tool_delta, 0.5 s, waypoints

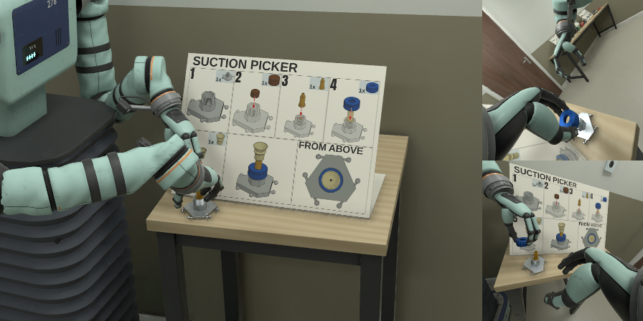R -124 727 1288, -32 85 41, 82 3 57, 46, tips 13 10 105, 20 69 106, 5 68 105. L -149 733 1435, 3 98 -20, -71 16 69, 27, tips 14 -19 104, 20 -58 105, 6 -58 105. Base. Camera 827, -2 45 89, 100 5 0

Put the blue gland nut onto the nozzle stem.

R492512502510487475501t500500500i501500500m500500500 L498467513482486495485t501484496i499508498m500509497 B500500500
